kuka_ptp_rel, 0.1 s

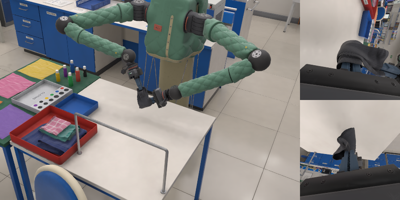R joints 87 37 -103 130 60 -49 1, 568 70 180, 19 55 -81, -95 -11 -30, 3. L joints 94 59 -130 127 152 0 173, 592 123 105, 25 -83 -50, -5 -52 85, 3. Torso joints 727. Base. Camera 2056 918 1242, -74 -39 -56, -49 87 4

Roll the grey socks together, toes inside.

R: PTP_REL {A1 -1.09, A2 -0.06, A3 -0.30, A4 1.17, A5 -5.40, A6 -1.12, A7 3.54}
R: GRIP(0.0)
L: PTP_REL {A1 0.03, A2 0.02, A3 -0.01, A4 0.01, A5 0.11, A6 -0.02, A7 -0.10}
L: GRIP(0.0)
